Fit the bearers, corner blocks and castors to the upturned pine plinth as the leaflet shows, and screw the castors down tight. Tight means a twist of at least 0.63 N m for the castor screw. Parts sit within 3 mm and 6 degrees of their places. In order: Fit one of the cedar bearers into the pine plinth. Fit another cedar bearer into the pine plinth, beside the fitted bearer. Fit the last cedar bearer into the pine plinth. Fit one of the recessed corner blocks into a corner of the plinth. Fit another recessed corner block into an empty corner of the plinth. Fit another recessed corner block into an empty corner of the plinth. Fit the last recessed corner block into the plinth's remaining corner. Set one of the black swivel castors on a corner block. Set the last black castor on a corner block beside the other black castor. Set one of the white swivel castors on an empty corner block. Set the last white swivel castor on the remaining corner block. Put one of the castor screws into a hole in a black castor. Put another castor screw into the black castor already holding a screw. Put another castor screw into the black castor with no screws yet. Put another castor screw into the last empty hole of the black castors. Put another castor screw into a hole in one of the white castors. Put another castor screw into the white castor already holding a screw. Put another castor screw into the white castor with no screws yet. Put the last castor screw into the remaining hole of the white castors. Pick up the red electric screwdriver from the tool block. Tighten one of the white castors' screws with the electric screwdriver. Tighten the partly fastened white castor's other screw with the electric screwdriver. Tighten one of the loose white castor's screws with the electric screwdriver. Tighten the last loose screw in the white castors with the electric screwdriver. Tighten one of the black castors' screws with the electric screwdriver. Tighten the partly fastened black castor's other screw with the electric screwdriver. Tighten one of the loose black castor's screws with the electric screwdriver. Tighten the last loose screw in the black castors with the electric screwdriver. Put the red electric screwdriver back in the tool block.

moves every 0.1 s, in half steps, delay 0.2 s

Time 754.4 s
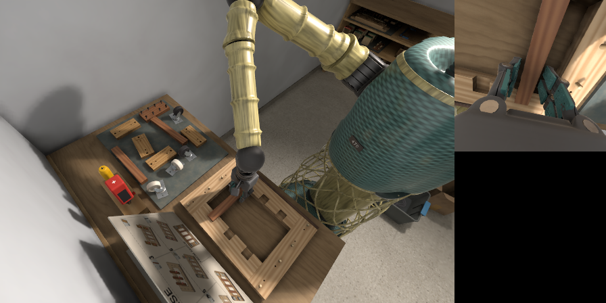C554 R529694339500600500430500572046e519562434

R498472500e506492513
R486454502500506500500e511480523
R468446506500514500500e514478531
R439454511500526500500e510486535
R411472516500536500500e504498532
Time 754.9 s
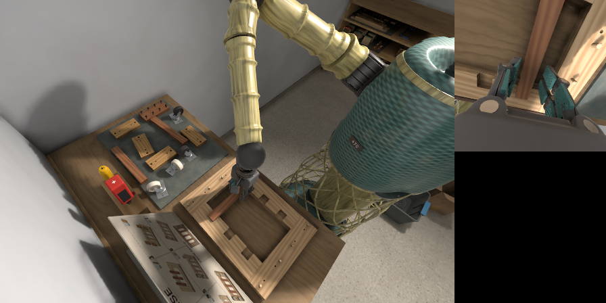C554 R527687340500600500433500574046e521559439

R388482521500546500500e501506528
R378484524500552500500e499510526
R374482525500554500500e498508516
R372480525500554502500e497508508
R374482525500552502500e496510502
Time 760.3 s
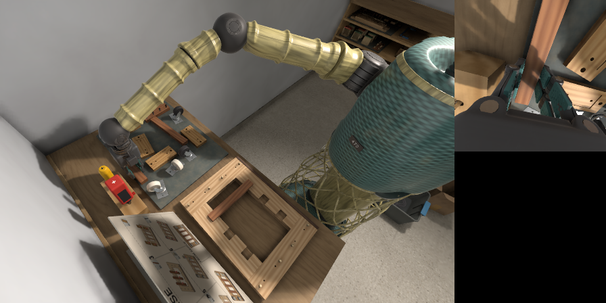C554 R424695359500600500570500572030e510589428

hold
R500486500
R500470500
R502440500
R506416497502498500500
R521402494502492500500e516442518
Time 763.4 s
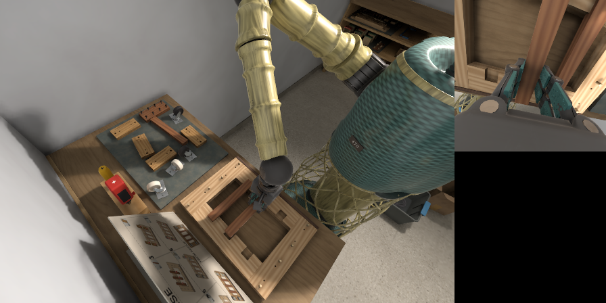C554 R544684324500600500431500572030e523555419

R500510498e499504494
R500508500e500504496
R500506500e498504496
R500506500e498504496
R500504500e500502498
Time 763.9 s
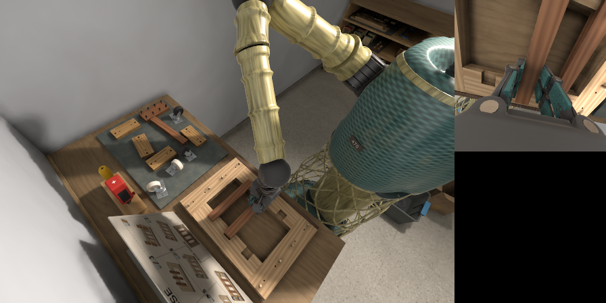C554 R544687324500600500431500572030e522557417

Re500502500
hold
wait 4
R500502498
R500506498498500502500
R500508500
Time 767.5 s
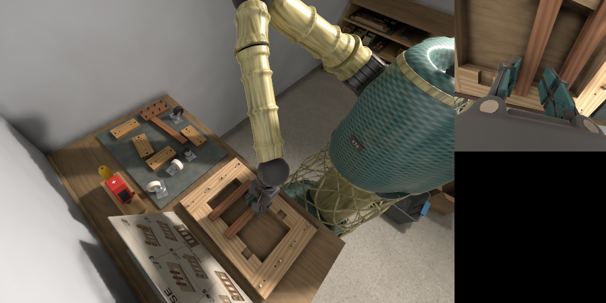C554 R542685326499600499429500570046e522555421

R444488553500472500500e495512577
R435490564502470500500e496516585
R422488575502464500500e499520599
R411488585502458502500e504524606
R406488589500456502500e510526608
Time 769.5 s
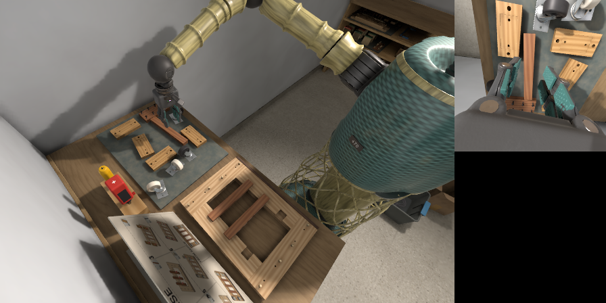C554 R451670412501600500424500435046e532580495

R454508539502480502500
R467520530502484502500
R478528519500490502500
R489530509500494502500
R496526502
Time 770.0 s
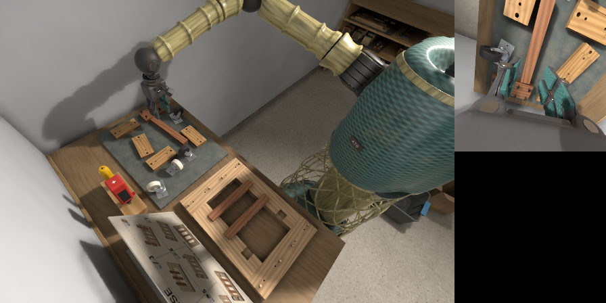C554 R440674422500600499437500423046e531584495

R500518498
R500510498
R502508500
hold
R502502498
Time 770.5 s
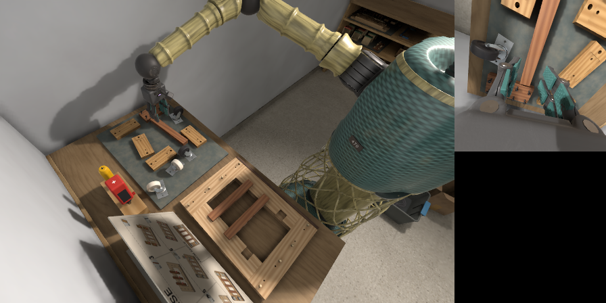C554 R440679423500600500437500422046e530585494

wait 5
R500498498
hold
hold
R502500498
R502508498e498508500
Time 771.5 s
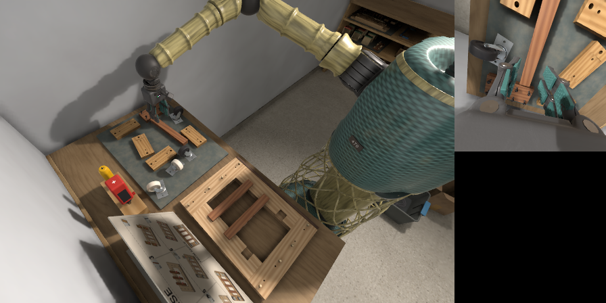C554 R440679423500600500437500422046e530585494

R502518496e496512498
R500536496e491520495
R500548496
R502552496
R502546496
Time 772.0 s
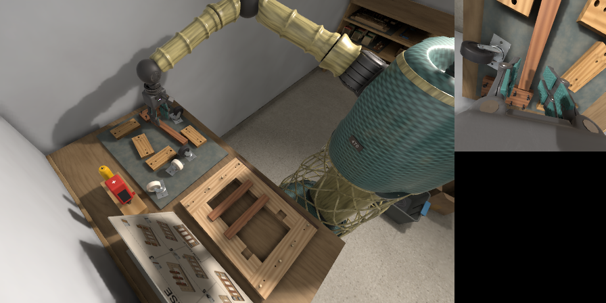C554 R439686422500600500437500422046e528589493

R502534498
R502520500
R502510500
hold
hold
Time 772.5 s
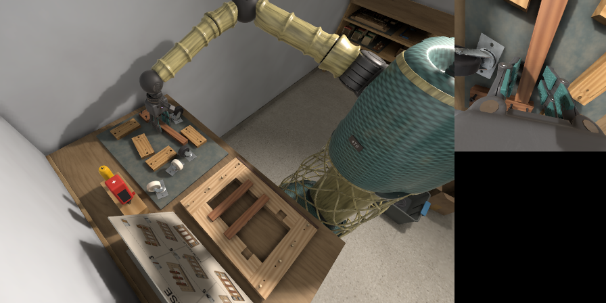C554 R440695422500600500437500422046e527592491

R500496498500500500460
R500498500500500500460
R502498500500500500460
R502498500500500500466
hold
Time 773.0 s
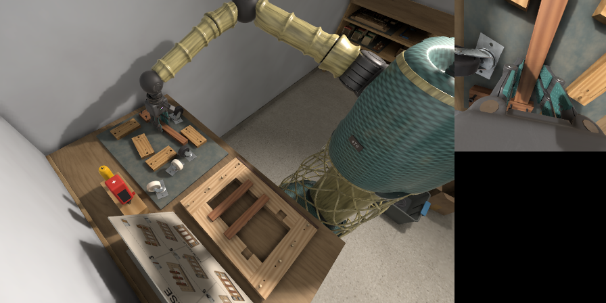C554 R440695422500600500437500422030e527592491

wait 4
R502486498
R502468498
R502440498e509482509
R504418498e514474513
R511408489500504500500e515464510
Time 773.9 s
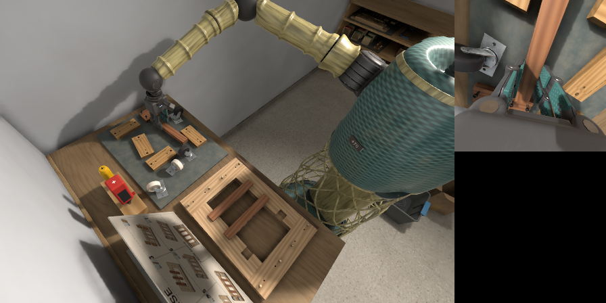C554 R440688422500600500437500422030e528589493

R524414477502510500500e515462506
R538434463502516500500
R551456452500520498500
R565480438500526498500
R576496427500530498500e501478490
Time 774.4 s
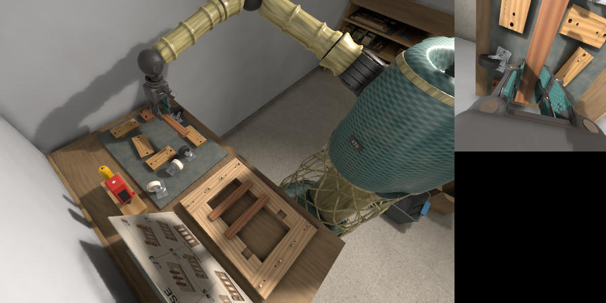C554 R447669415499600500429499429030e532580495

R585504416500534498500e496484484
R592508411498538498500e494482479
R596508408498538498500e490476469
R596508406498538498500e487474461
R594510407500538498500e485474453
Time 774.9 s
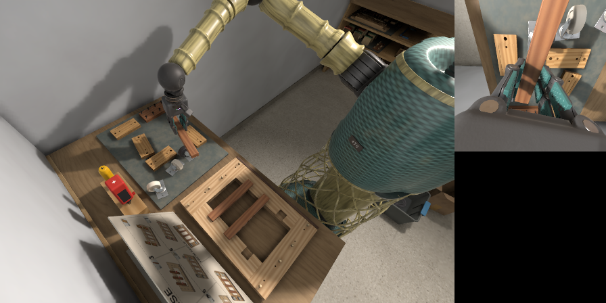C554 R470670393499600500410500456030e531574489

R596512406500540498500e481474444
R596510408498540500500e483472440
R594508409498538500500e482472434
R596508408498538498500e481472426
R594510407498538498500e482472417
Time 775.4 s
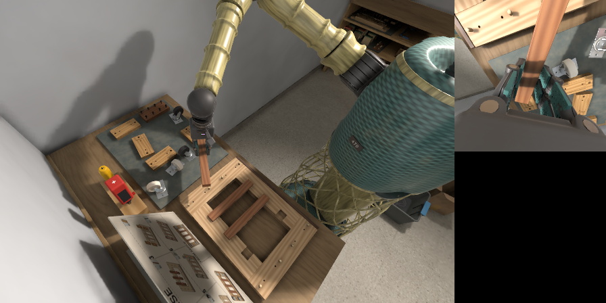C554 R496673369499600501400499491030e526566474

R596510406498538498500e486472409
R596510406498538498500e487472403
R594508409498540498500e490472396
R594510409498538498500e494474392
R594510409498538500500e499478387
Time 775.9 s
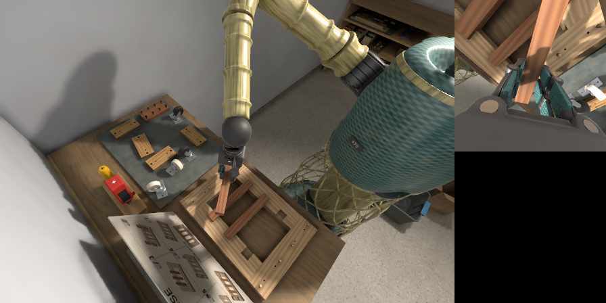C554 R521676344500600500404500527030e523557448

R592510411500538500500e503480385
R587508416500536498500e508484390
R578508423498532498500e513484400
R569508432498528500500e514488412
R560506441498524500500
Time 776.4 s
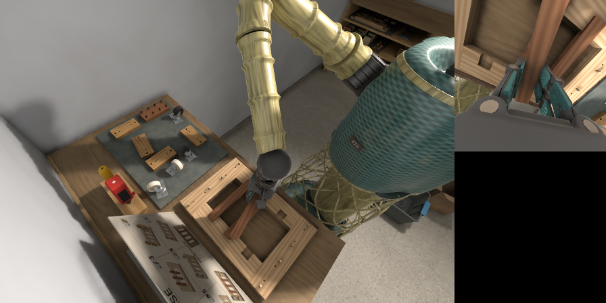C554 R545678322500600501418499557030e525552418

R549508452498520498500
R542510461498516498500
R529516473498512500500
R518518482500508500500e503508470
R509518491e496514484
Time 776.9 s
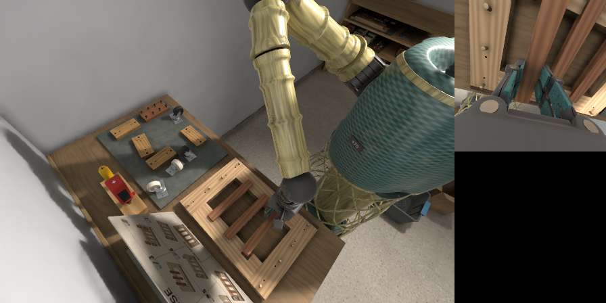C554 R557681310500600500429499571030e529550400

R502518496e495512491
R500514498498500500500
R502512500
R500512502
R500510500
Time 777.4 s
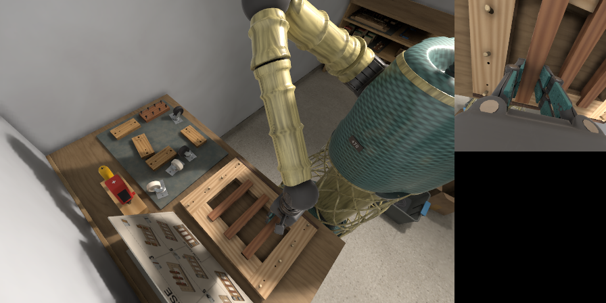C554 R558686308500600500431500572030e528552397

R500508500
R500506500
R500504500
hold
hold
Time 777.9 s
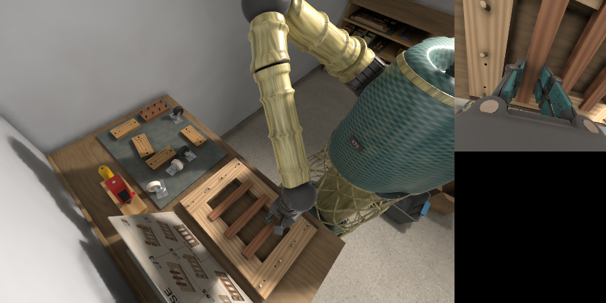C554 R558688309500600500431500572030e528553396

hold
hold
R500500500
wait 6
R502500500
R502504500502500502500
R502508500
R502508500
R500508500
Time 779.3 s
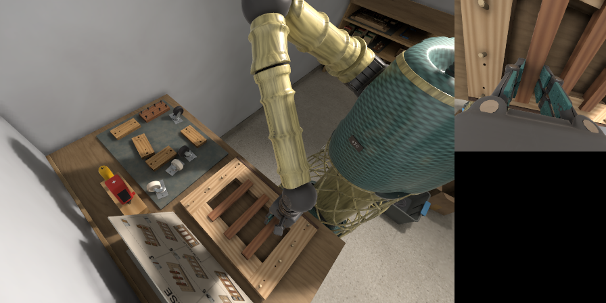C554 R558689309499600501431499572030e528553394

R500510500
R500510500e494512499
R500510500e494512499
R500508500
R502508500
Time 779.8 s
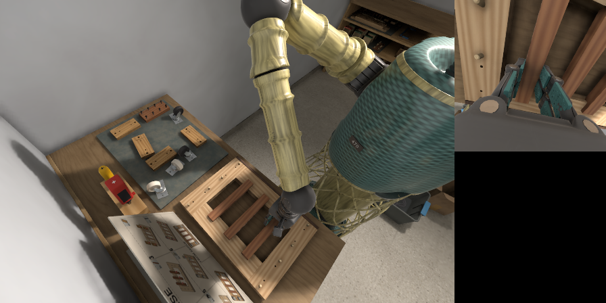C554 R558692309499600501431499572030e527555394

R502506500
hold
hold
R500500500
hold
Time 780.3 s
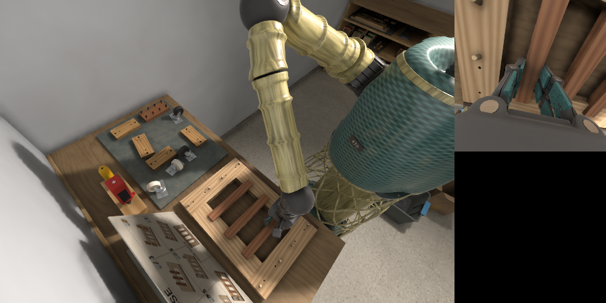C554 R558693309500600501431499572030e527556393

hold
hold
R500500500500500500516
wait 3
R502496500
R502484500
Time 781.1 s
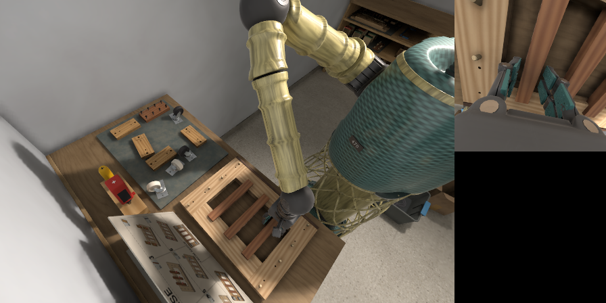C554 R558693309500600501431499572046e527556393

R498470502
R493456509500504500500e504476532
R484454520500510500503e501476544
R474468533500516500500e498478553
R463484547500520500503e497484559
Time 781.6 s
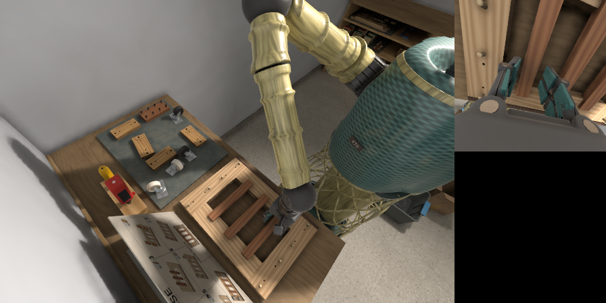C554 R557686310499600501432499573046e528551399

R452490560500526500500e496486567
R444492571500532500503e495486579
R433492582500536500500e498486591
R426492593500540500503e501486600
R421490598500544500500e506488606
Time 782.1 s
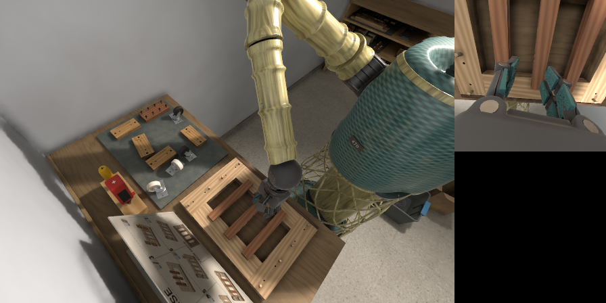C554 R545682325500600500451499587053e527547419

R419488600500546500503e510490608
R419490602500546500500e514494605
R417488602500546500503e518496601
R419490602502546500500e519500594
R417488600502546502503e520502590
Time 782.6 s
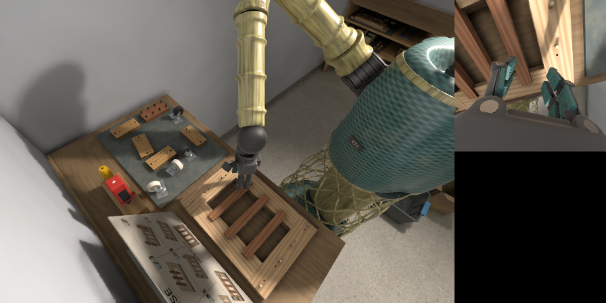C554 R524679352500600499491501600061e530545448

R417490602502544502500e522506586
R417490602502544502503e525504580
R419490598500544500500e524506572
R422488593500542500500e523506564
R429490587502540502500e520508554
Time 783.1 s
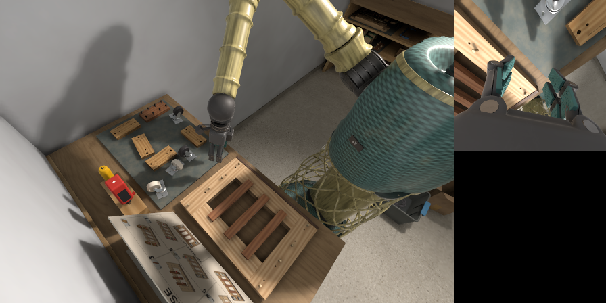C554 R502676379500600500532500595067e536547472

R438492576502536502504e517508542
R445494567502530502500e514508535
R454496556502524502500e511506525
R461500547502522502500e508506519
R468504536500518500500e503506512
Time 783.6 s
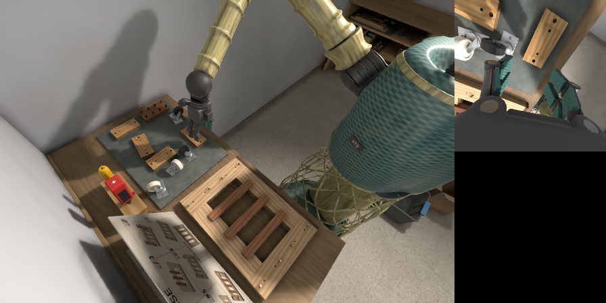C554 R485675401500600500561500579072e540550485

R479510525500512500500e499506506
R487512514e496506500
R495514507502502502500e496506498
R500514500e493506495
R502512498e496504496
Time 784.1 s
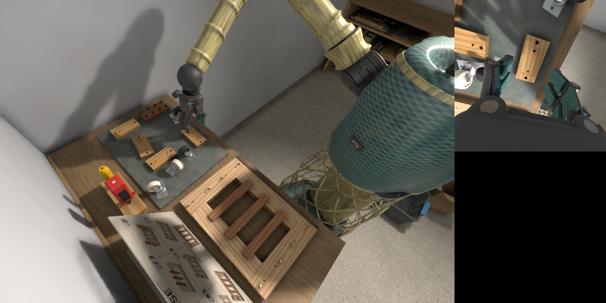C554 R478677408500600500570500571072e540552487

R502508498500500500500e496502496
R502506500
hold
hold
hold
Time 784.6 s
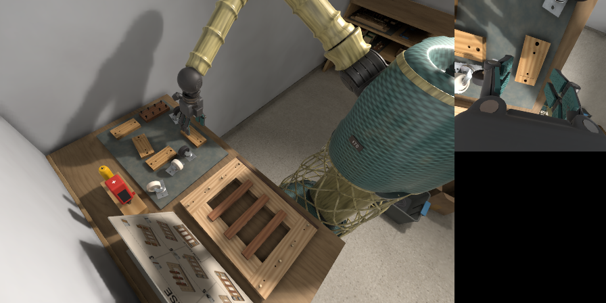C554 R478680408500600500570500571072e539553486

hold
R500508500
R500520500
R500538500
R498552500500502500500e481522490
R500556502e479528490
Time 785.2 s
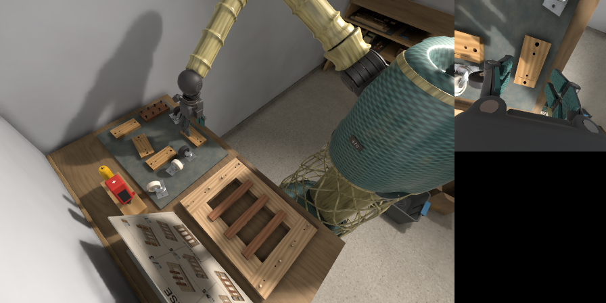C554 R478684408500600500570500571072e538554485

R500550500
R500538500
R500522498
R502510498
hold
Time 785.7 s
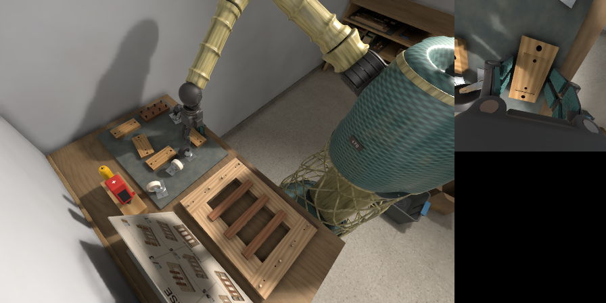C554 R478696409500600500571500570072e533560481

hold
R500498500500500500460
R500498500500500500460
R500498500500500500460
R502498500500500500460
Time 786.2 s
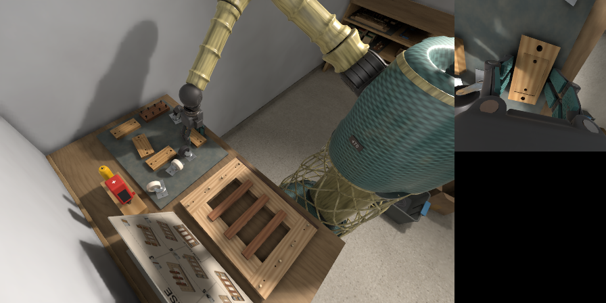C554 R478696409500600500571500570058e533560481

R502498498500500500490
R500498498500500500490
R500500498500500500490
hold
hold
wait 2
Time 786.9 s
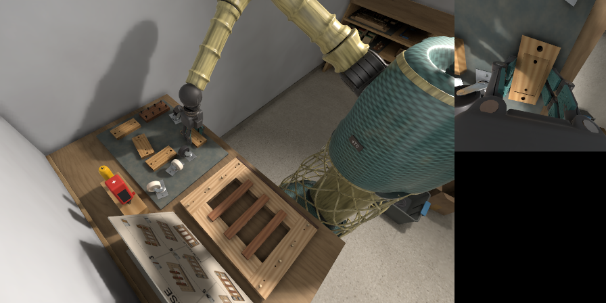C554 R478696409500600500571500570058e533560481

R500488500
R502472500
R506450495500496500500e520482518
R511436489500490500500e524478519
R520442478500480500500e519476510
R530460466502470500500e510480499
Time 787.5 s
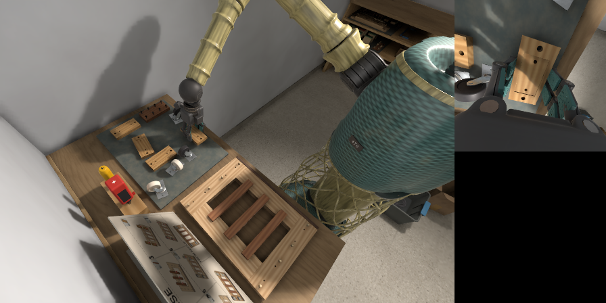C554 R479685407500600499567501574058e537556484

R541480455502458500500e501490492
R548492446500450500500e494496487
R552496444500446500500e490500481
R554496442500444500500
R556496441500444498500
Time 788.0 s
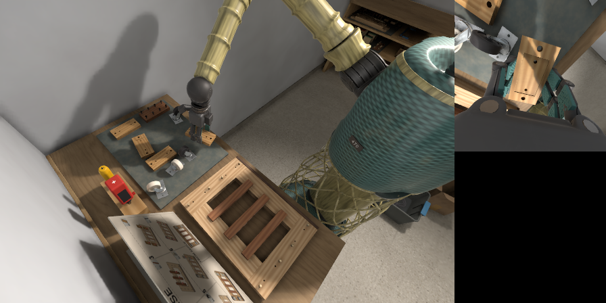C554 R489681396499600500535500594058e537553481

R553496440500444498500e487498473
R553496440500444500500e485504472
R554496442500444500500
R554496442500444500500
R554496442500444500500e486500463
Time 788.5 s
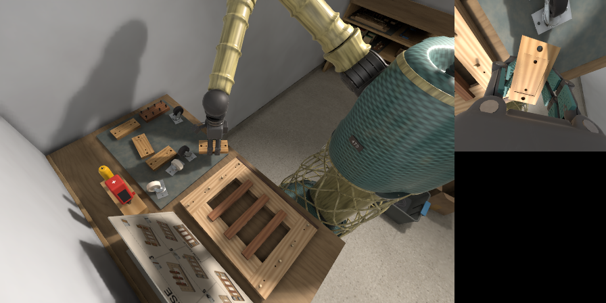C554 R505680379500600500477499597058e533552473

R552498444500448498500e484504466
R548498448500452498500e486502465
R539500457498460500500e488502469
R532504466498468500500e489504475
R523510475500476500500e489506477
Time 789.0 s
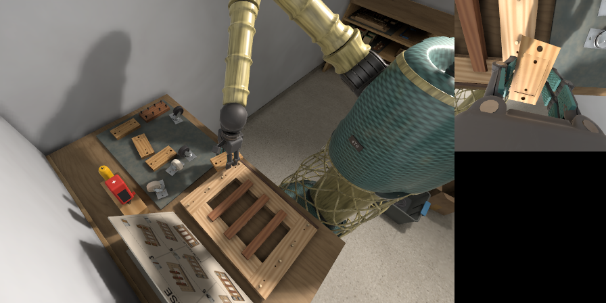C554 R518680365499600500438500579058e530552463

R514516484500484498500
R507518491
R502516498
R500512500
R500508500
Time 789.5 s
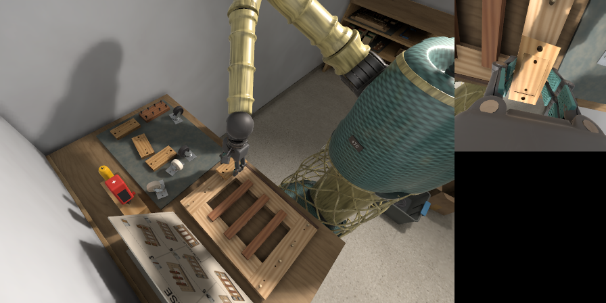C554 R520684362500600500431500572058e527554458

R500506500
hold
hold
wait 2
R500502500
R500506500502500502500
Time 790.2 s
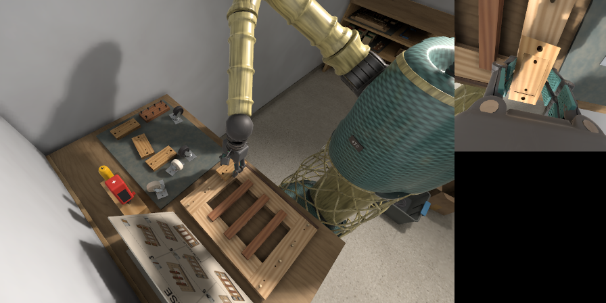C554 R520685362500600500431500572058e527554458

R502508500
R502510498
R502510498
R500510500
R500508500
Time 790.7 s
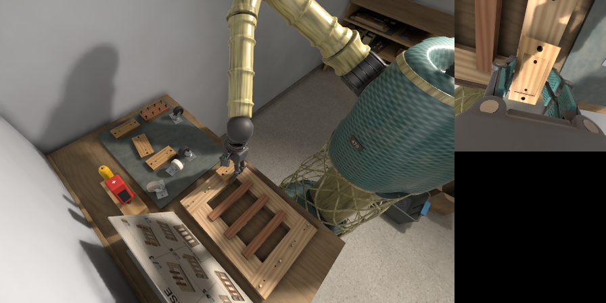C554 R520688362500600501431499572058e526555456

R500508500
R500510500
R500510500e494510501
R500510500
R502508500
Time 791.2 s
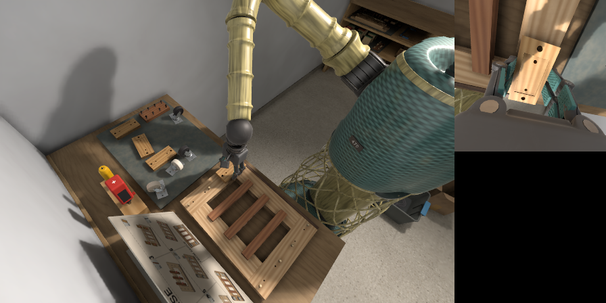C554 R520690362499600501431499572058e525556455

R502506500
hold
hold
R500500500
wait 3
R500500498500500500516
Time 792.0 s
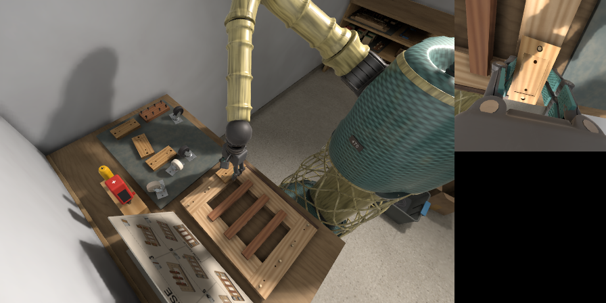C554 R520691362500600501431499572058e525557455

hold
hold
hold
R502496500
R502486500
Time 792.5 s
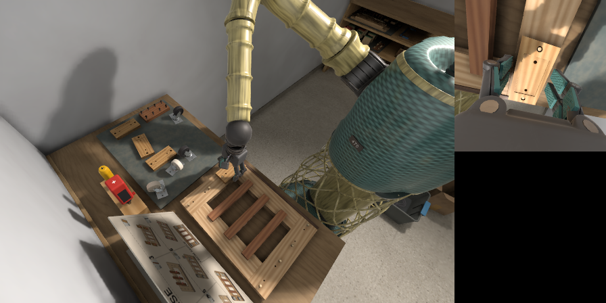C554 R520691362500600501431499572074e524557455

R496470502500498500500
R487454506500494500500
R467450510500486500500e514490537
R444464517500476500500e507510541
R418480525500466500500e501524542
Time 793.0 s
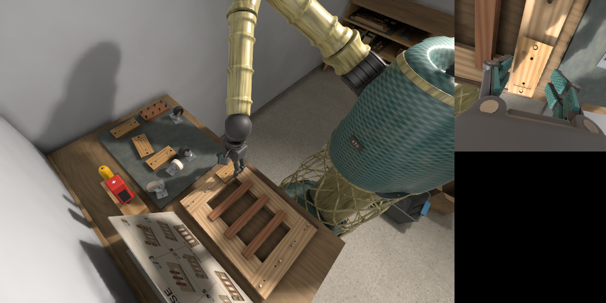C554 R517683363499600500427499568074e528554460

R397484532502458500500e499530540
R385484535502454500500e496536539
R377484536500450502500e494538535
R377484536500450502500e493534525
R376484538500450502500e490536517
